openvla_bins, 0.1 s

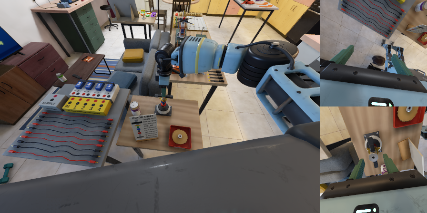R 23 -90 604, 0 58 81, -9 81 -58, 54. L -458 29 154, 0 58 82, 99 -13 10, 110. Base. Head -9 55. Camera 652, 0 -57 -82

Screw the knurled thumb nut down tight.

133 133 116 128 118 112 126 128 128 128 128 128 128 255 128 128 128 128 128
